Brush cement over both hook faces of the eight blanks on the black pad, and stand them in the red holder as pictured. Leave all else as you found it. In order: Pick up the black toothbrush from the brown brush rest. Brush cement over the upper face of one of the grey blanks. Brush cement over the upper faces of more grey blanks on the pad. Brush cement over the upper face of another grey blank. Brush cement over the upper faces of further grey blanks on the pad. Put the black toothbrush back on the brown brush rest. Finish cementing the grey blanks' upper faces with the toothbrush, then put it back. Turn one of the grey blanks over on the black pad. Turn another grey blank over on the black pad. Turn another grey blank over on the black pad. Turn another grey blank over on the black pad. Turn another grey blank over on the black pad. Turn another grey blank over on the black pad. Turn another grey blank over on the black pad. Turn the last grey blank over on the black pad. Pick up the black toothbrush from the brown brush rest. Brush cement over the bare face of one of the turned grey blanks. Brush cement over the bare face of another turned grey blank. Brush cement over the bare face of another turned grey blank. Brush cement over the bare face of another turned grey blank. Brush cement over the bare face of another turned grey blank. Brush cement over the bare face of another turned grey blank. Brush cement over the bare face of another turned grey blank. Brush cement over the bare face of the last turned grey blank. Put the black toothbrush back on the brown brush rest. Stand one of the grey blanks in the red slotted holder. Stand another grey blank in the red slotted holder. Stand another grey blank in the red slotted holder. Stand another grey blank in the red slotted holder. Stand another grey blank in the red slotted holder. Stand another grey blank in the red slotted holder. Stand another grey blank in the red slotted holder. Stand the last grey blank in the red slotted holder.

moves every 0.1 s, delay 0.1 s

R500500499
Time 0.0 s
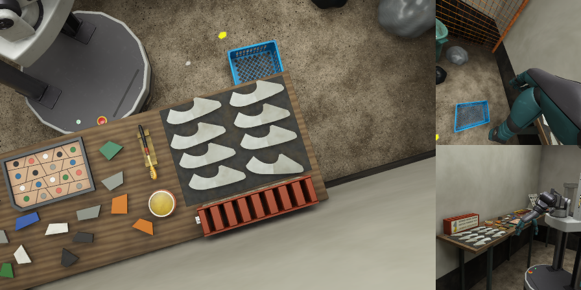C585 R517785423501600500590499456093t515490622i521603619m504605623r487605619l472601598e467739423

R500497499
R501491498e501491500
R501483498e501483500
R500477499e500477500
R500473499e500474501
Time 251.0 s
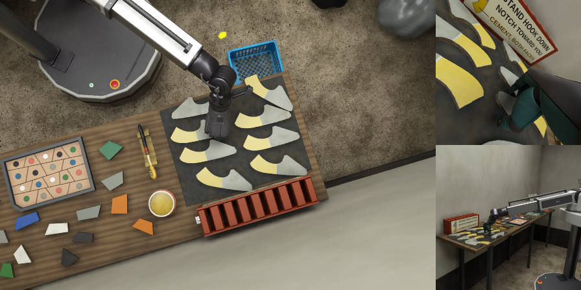C585 R498829296489599499501499400027t514516622i515580623m506537587r491531578l482532570e480773337

Rt501503500i501501500m500499499r500500499
Rt501508499i501495500m500498497r500499497l501500498
Rt501514498i501489500m500498496r500499496l502499496
Rt502516497i501488499m500498496r500499496
Rt502519496i501485498m500498496r500499496l502499496
Rt502516496i501487497m500498496r500499496l501499496
R499496500t501514497m500499496r500499496l501499496
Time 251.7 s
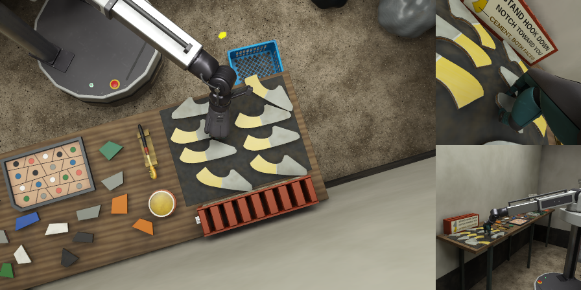C585 R498829295489599499501499400011t515526621i516571623m506533581r492530574l483531565e480773337

R498490500500500499500t501514497m500499496r500499496l501500496
R494478501500500496500t501511498i501489499m501499496r500499496
R489465503500500492500t500506499i500494499m501499496r500499496l500500498
R487455504500500490500t500505499i500494499m500500496r500499496l500501499
R488451504500499489500t501507498i501492499r500500496l500501499
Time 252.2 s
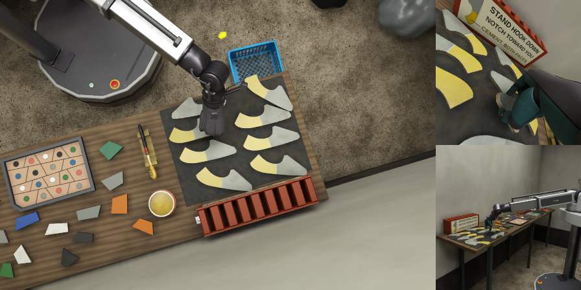C585 R495817296497600499501499400010t515527622i516572623m507532575r492528568l484530559e474765339

R493451504500498489500t501509498i501491499m500500497l500501499
R499450504501497488500t501511497i501489498m500500497r500500497l500500499
R503459504501494489500t501512497i501487498r500500497
R503473504501489491500t501514496i501486498
R502484504502485493500m500500499r500501498
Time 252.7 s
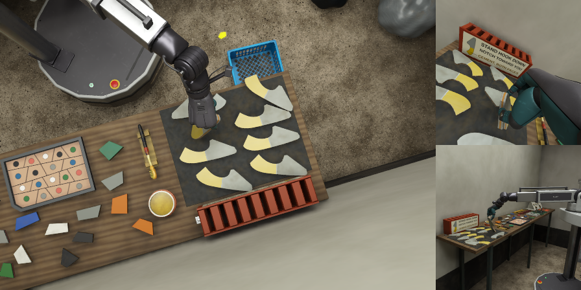C585 R494793299518598501508499400010t515527622i516571623m507532571r492528565l483531557e461744342

R501490504502483494500t501515495i502485497r500501498
R501492503501483495500t501515496i502484497
R501493504501484495500
R501495503502487496500
R501496502501490497500
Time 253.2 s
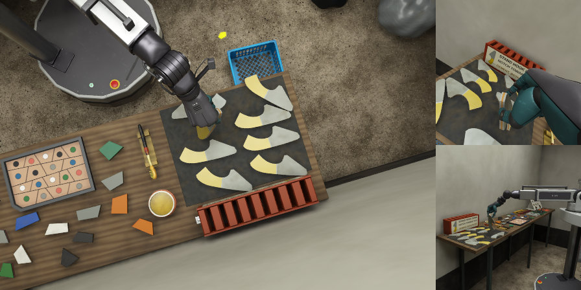C585 R495787302526596510538499407009t514527622i516571623m507532570r492529564l483531557e450740339

R500498501500494498500
hold
hold
R501500500501500499500
R500500500502500496500t502516495
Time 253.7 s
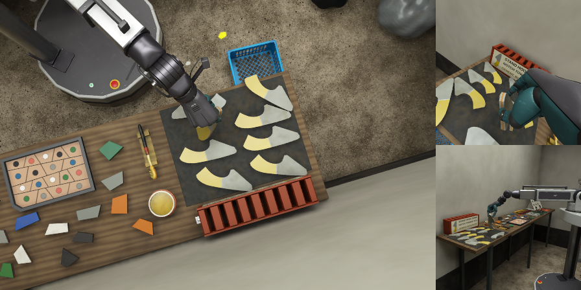C585 R495787303527595512545499410009t514527622i516571623m507532570r492529564l483531557e448740337

R499500499504500493500
R498501498506500490500
R498501498507500486500
R497501498508500484500
R497501498508500484500
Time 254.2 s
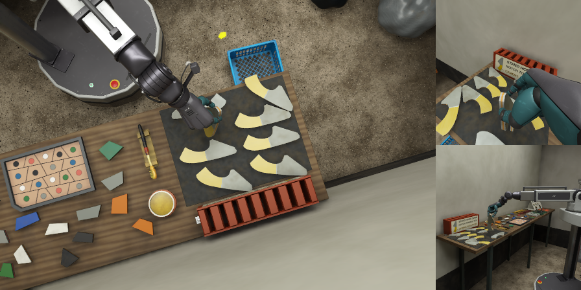C585 R495787303544587522545499411009t514527622i516571623m507532570r492529564l483531557e441743334

R498501498508499484500
R498502498508499484500
R498502498508500484500
R498502499508500484500
R498502499508500484500
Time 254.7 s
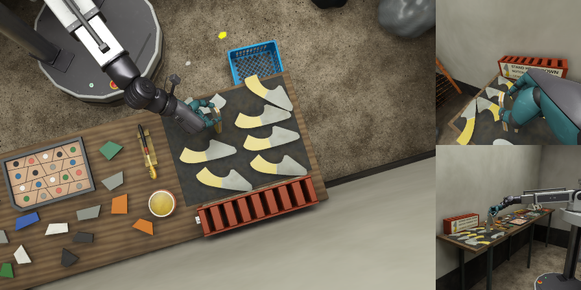C585 R494787302567566534545499411009t514527622i516571623m507532570r492529564l483531557e431753329

R498502498509500483500
R498502498509500484500
R499502499508500485500
R500502499506500488500
R500501499504500492500
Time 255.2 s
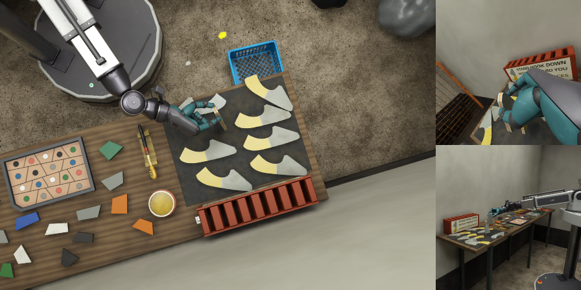C585 R493787302583537542545499411009t514527622i516571623m507532570r492529564l483531557e425767325

R500500500502500495500
hold
hold
hold
R505507503502501501500
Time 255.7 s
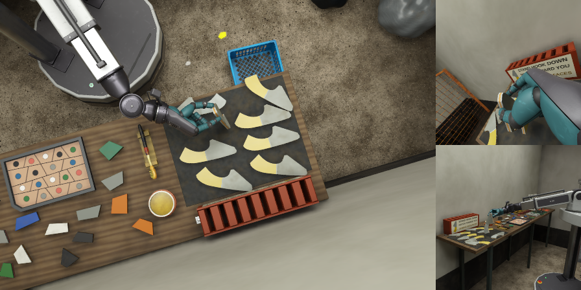C585 R493787302585532543545499411009t514527622i516571623m507532570r492529564l483531557e424769325

R506514506504502503500
R496516501503502504500
R482514493500502505500
R475513488497501509500
R474514487494500514500
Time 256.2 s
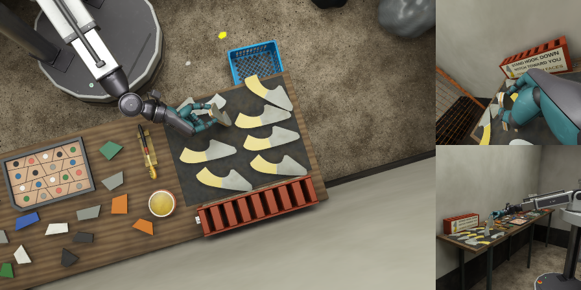C585 R489794301584537541542504409009t515527622i516571623m507532570r492529564l483531557e422771326

R476516487492500516500
R478517488492500516500
R479520489492500516500
R480522490493500516500t502517494i501485497
R483525491493500517500
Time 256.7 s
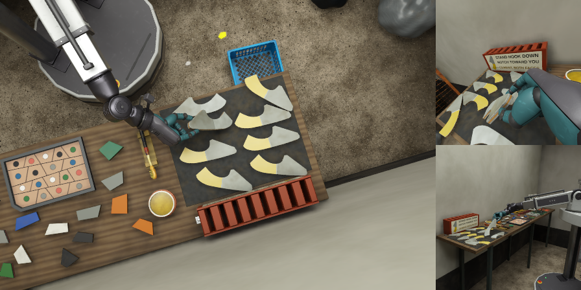C585 R476804295570563534541503409009t514528622i516570623m507532570r492529564l483531557e416768323

R486526492492500516500
R488528493492500516500
R490529495492500516500
R493529496493500516500
R495527497493500514500
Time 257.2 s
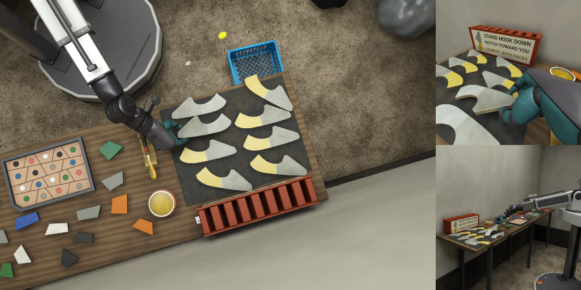C585 R467821290546586522540502408008t514529621i515571623m507532570r492529564l483531557e418772324

R497522498494500511500
R499515499496500508500
R500508500498500505500
R500503500t501511497i501490499l501500500
Rt501506498i501494499l501500501
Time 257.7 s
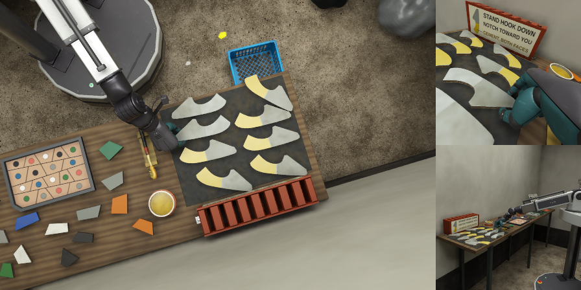C585 R466829290535592516540501408008t514529621i515570623m507532570r492529564l483531557e421776325

Rt501506499i501493499m500500502r499500500l501500502
Rt501504499i501494499
R500500499t500502500i500498500m500500501r500500499l500500501
R499500499t500501500i500501500m500500499r500500499l500500499
R498500499t500500499
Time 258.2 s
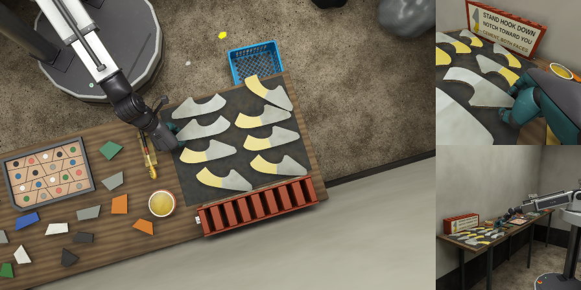C585 R466829289535592516540501408009t515528622i516572623m507532571r492529565l483531557e421776325

R498500499t500499499i500501500
R498500500m500500499
R498499500t500497500i500503500
R500494499t500492501i500506500m500501505r500500503l501500504
R502487499t500490501i499506500m500502510l500500505
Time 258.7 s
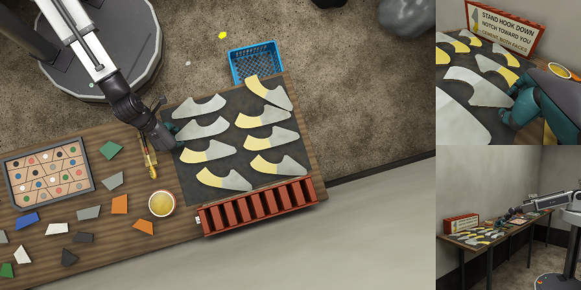C585 R464828289535592517540501408013t515526621i516575623m507532570r492529564l483531557e420776325

R503480500m499502511r499501509l500501510
R504476501i500501500m499503510
R503480501m500501503l500501503
R502485500m500501503r500501503l500501502
R502492500m500501503r500501503l500501502
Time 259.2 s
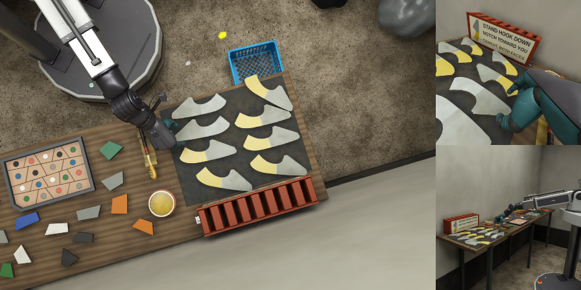C585 R466817290535592516540501408026t514516622i515579623m507535583r491530575l482531566e421766326

Rr500501503l500501505
Rm500501502
hold
B501500500
B509501500
B524502500
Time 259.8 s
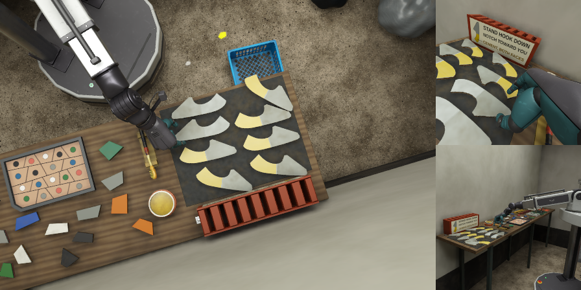C585 R466816290535592516540501408027t514516622i515579623m506536586r491531578l482532570e422766326

B536502500
B539502499
R500500499 B533502499
B520502500
hold
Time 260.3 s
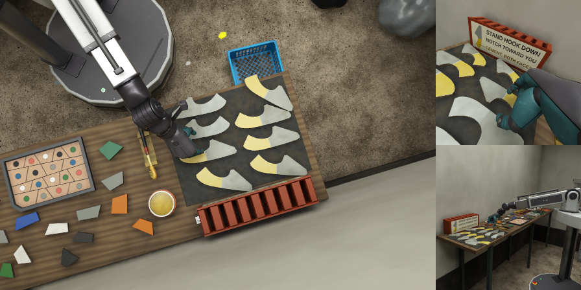C585 R482817283535592517539502408027t514516622i515579623m506536586r491531578l482532570e437766319

hold
hold
hold
hold
hold
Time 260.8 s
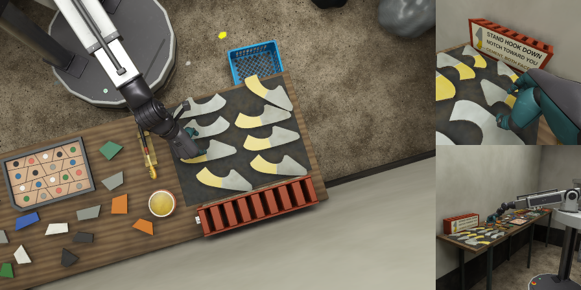C585 R483817283535592516540501408027t514516622i515579623m506536586r491531578l482532570e438765319

hold
R507500505500503502500t501499500
R514500510500507503500t501504500i500495500r500500499
R522500516500511505500t501500500i500499500r500501500
R527500521500514507500t500504500i500496500r500500499
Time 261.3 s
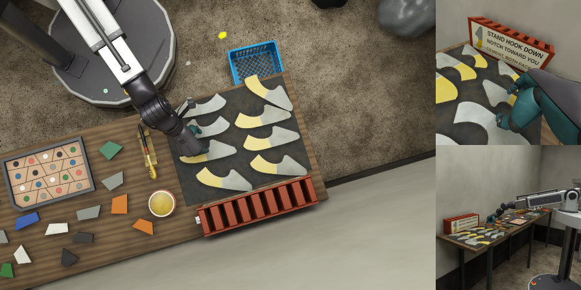C585 R486817285534593515535502406026t515517622i515578623m506536586r491531578l482532570e442765322

R530499523500515508500t500499500i500502500r500500499
R531499524500516508500
R531499523500516508500
R531499523500516507500t500499500
R531499523499516507500
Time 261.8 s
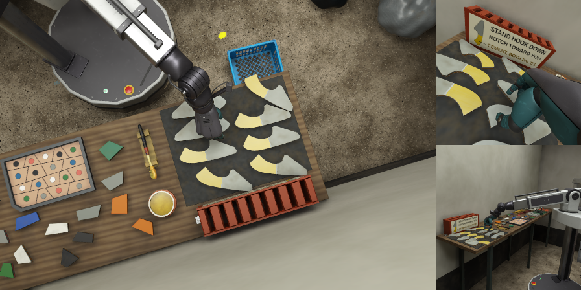C585 R503816298522597506504505400025t515517622i515578623m506536586r491531578l482532570e470762340

R531500523499516508500
R532500523500516508500
R532500522501516507500
R531499522501516507500
R531500523500515508500
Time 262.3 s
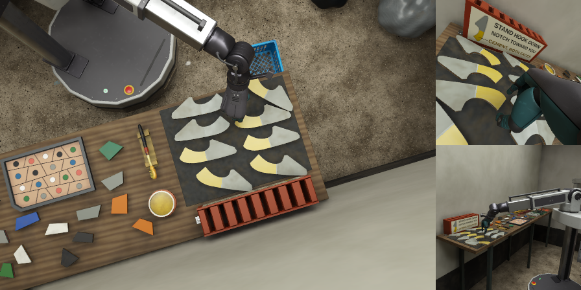C585 R517816310511599501476503403026t515517622i515579623m506536586r491531578l482532570e493761349

R534503525500514507500
R535506525501512506500
R529508521501507504500
R519508514
R509505507500501500500
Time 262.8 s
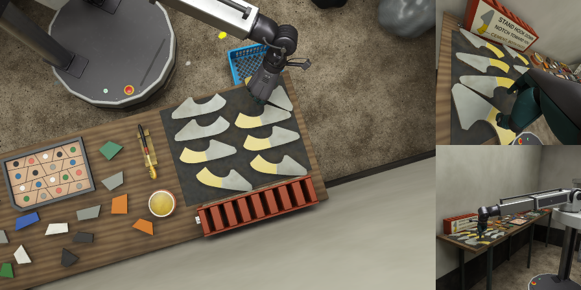C585 R535818323500600499453499412026t515517622i515579623m506536586r491531578l482532570e522765359

hold
hold
hold
hold
hold
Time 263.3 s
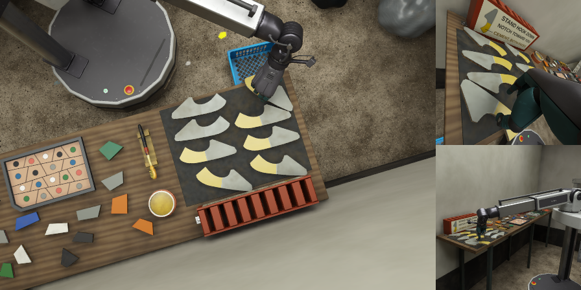C585 R537819325500600499453499412026t515517622i515579623m506536586r491531578l482532570e523765360

hold
R499500499
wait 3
R500506499
R500512499
R500515499
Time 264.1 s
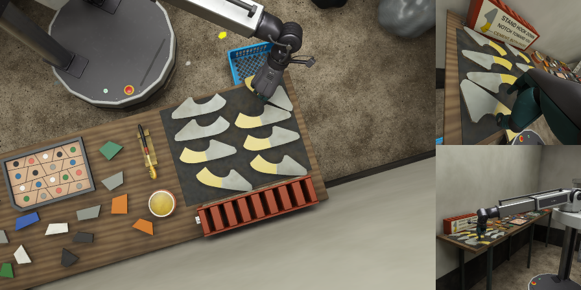C585 R536820325500600499453499412026t515517622i515579623m506536586r491531578l482532570e523766360

R500516499
R500516499
R500514499
R500508500
hold
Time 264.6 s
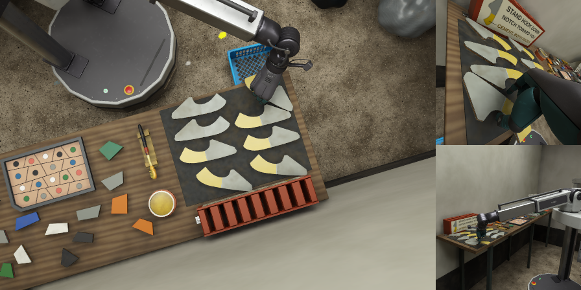C585 R536829324500600499453499412026t515517622i515579623m506536586r491531578l482532570e523774359

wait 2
Rt500502500i500497500
Rt500504500i500496500
Ri500495500
Ri499495500
Rt499504500i499494500
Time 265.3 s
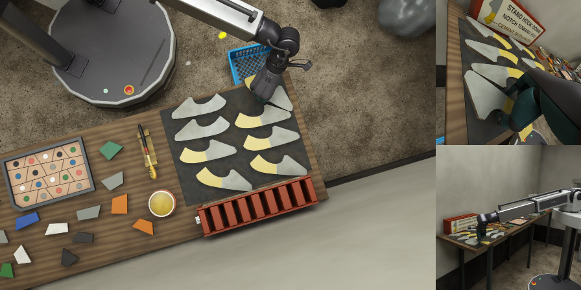C585 R537829325500600499453499412021t516519622i515573623m506536586r491531578l482532570e523774360

Ri500493500
Rt500505500i501493499
Rt500505500i501493499
Rt500506500i500501500
Rt500505499i500501500
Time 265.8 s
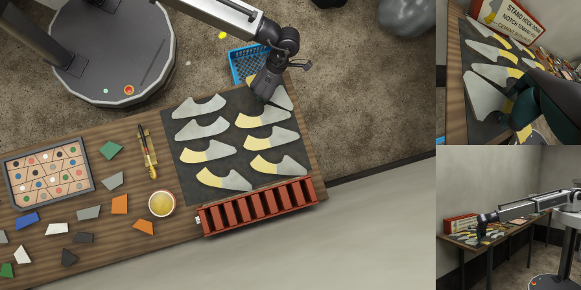C585 R537828325500600500453500412017t515519623i515566623m506536586r491531578l482532570e523773359

Rt500510498i501494499m500499498r500499497l501500499
Rt501514496i502488498m500498496r500499496l501499496
R499501498500498501500t501515496i502488497m500498496r500499496l502499496
R497501497500494500500i501488497m500498496r500499496l502499496
R495501497500489500500m500498496r500499496l502500496
R494500498500485500500i501488498m500499496r500499496l501499496
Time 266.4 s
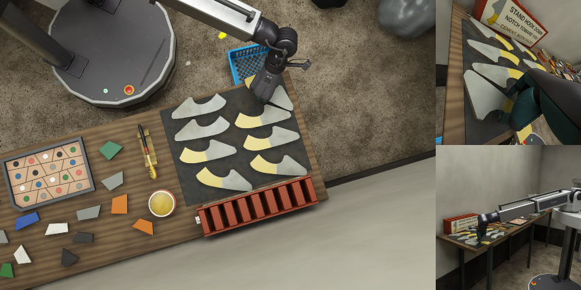C585 R536829324500600500458500409013t516522622i515565622m507534581r492530574l483531565e522774359

R493500498500482500500t499514497m500499496r500499496l501499496
R492501498500481500500m500499496r500499496l500499496
R493501498500482500500i502487497m500499496r500499496
R493501498500482500500m500499496r500499496
R493501497500481500500m500499496r500500496l500501499
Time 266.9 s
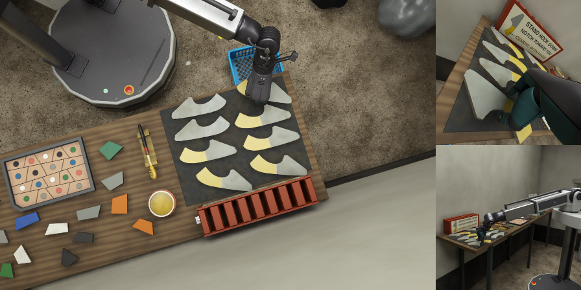C585 R532829324500600500490499400012t516522622i515565623m507532575r492528568l483530559e510773361

R492501497500481500500
R493500498500482500500m500500497r500500497l500501499
R493500499500482499500
R494500499500484499500m500501498r500500497
R495500499501488500500
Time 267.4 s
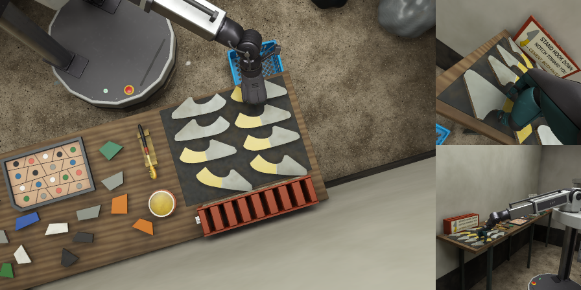C585 R528829323500600499525499403012t516522622i515566623m507532571r492528565l483531557e497773359

R497500499500493500500
R499500499500497500500
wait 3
Rt500507499i501494499r500500499
Rt501500500i500501500r500500501
Rt500499500r499500500
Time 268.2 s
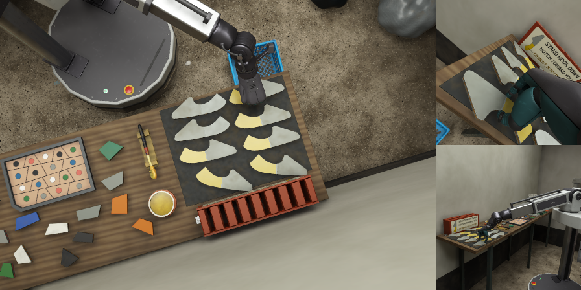C585 R527829323500600499534499406013t515521622i515567623m507533570r492528564l483531556e493772358

Rr500500499
Rt500499500i500501500r500500499
Rt500499500
Rt500495500i500505500m500500501r500500501
Ri500508500m500502505r499501505l500500502
Rt500497500m500502510l500500509
Rt500501500i500505500m500501506r499503507l500500506
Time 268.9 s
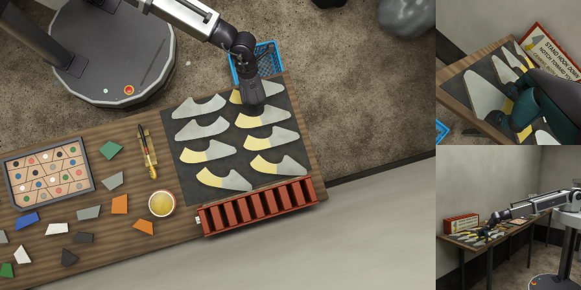C585 R527829323500600499534499406024t515516622i515575623m507534575r492529569l483531560e493772358

R500495500m499502509r500502507l500501509
R500486500m499502507r500501506l500501506
R500479499m500501506r500500504l500501506
R500477499m500501504r500500502l500501502
R500483499l500501502
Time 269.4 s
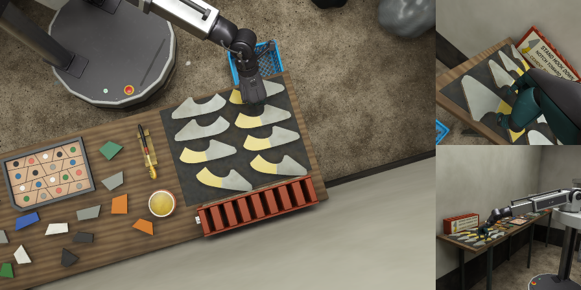C585 R527821323500600499534499406024t515518622i515577623m506536585r491531578l482532569e492766358

Rl500501502
hold
hold
hold
R505500501500502501500t500498500i500502500
R510499504500505502500
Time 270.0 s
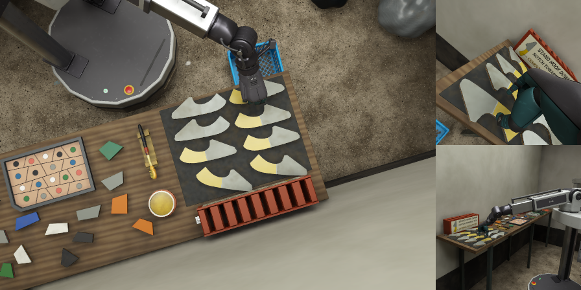C585 R527819323500600499534499406024t515518622i515577623m506536586r491531578l482532570e492764358

R516499506499509504500t500499500
R520500508499512506500
R525504510499512506500
R527506512498511505500
R523508510499507503500
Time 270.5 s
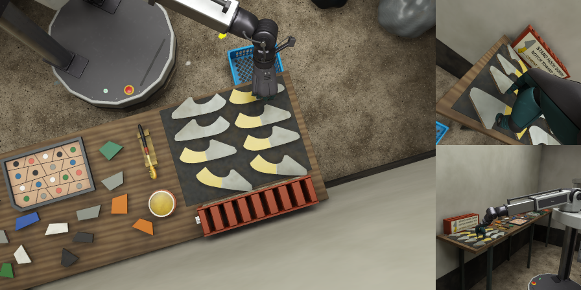C585 R536819327492600499517500402027t515516622i516579623m506536586r491531578l482532570e509765363

R516509506500504502500
R508506503
hold
hold
hold
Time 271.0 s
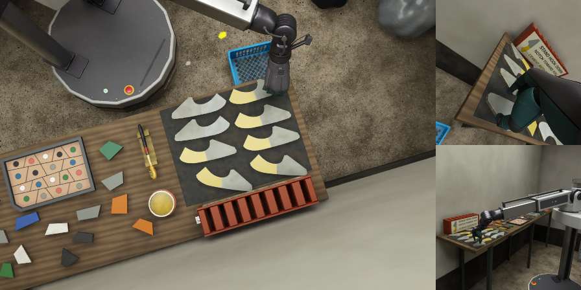C585 R544822330488599498510499400027t515516622i516579623m506536586r492531578l482532570e519768366

R500507499
R500513499500499499500
R500515499
R500514499500500500500
R500509499
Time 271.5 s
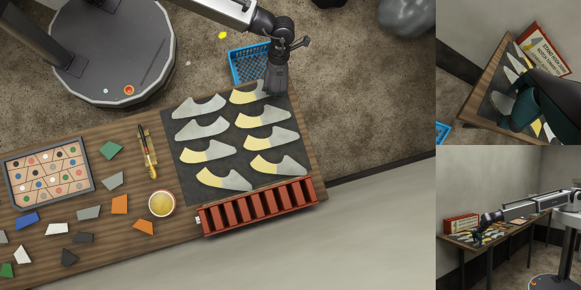C585 R544828330489599498511499401027t515516622i516579623m506536587r492531578l482532570e519773366

hold
hold
Rt500503500i499495500
R500501499t500504500i499494500
Ri499494500
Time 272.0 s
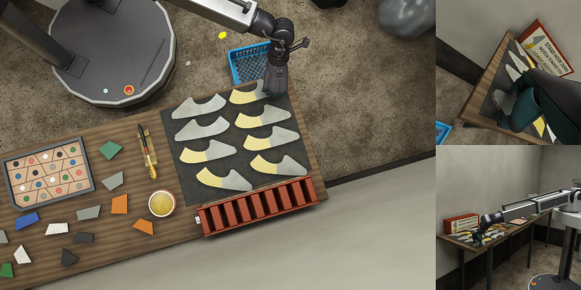C585 R544829330489599499510500401025t515516622i515577623m506536586r492531578l482532570e519773366

Ri500496500
Ri500496500
Ri500496500
Rt500505500i500496500
Rt500502500i500501500
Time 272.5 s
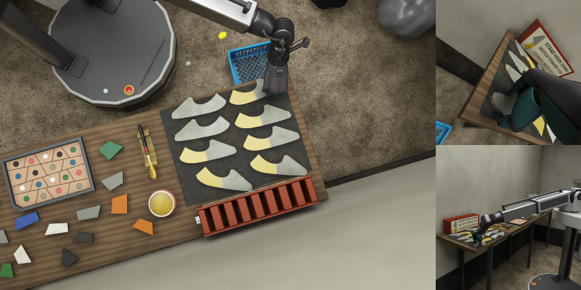C585 R544829330489599499510500401022t515517622i515571623m506536587r492531578l482532570e519773366

Rt501506499i501496500r500500499
Rt501512498i501490499m500499496r500499496l501499497
Rt502516497i502486498m500498496l501499496
Rm500498496r500499496l502499496
R499497499500500499500t502518496i502486497m500498496r500499496l502500496
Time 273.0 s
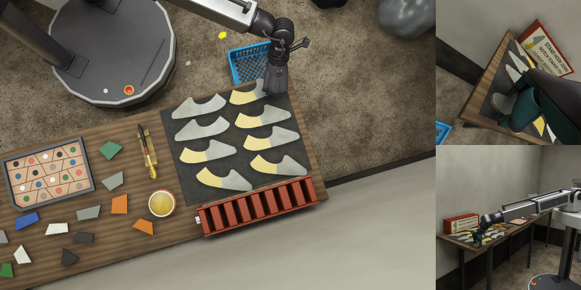C585 R544829330489599499510500401019t515518622i515568623m506535583r492530575l483531567e519773366

R497489499500500498500m500498496r500499496l501500496
R493476500500500496500t501515497i501488498m500499496r500499496l501499496
R488462502501500492500t500510499i500491499m501499496r500499496l500499496
R486452503501500488500t500509499i500492499m501499496r500499496l500500497
R487448503502500486500t501509498i502489498m500499496r500499496
